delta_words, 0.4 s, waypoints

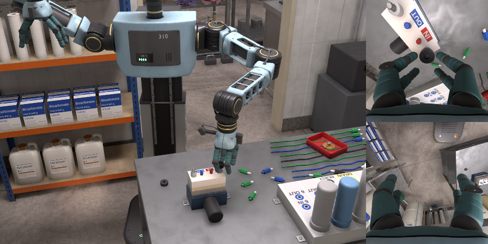R -458 418 1253, 0 100 0, 100 0 -3, 112, tips 19 -66 131, 19 66 131, -19 66 131, -19 -66 131. L 120 764 1042, 0 100 0, 37 0 93, 35, tips 19 25 131, 19 -26 131, -19 -24 130, -19 24 131. Base. Camera 908, -1 50 87, 100 2 0

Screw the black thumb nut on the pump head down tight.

R right 0 tipaway 0r500500500 L right 1 away 9 ccw 28 close 1t500500500i500500500m500500500r500501500 B500500500
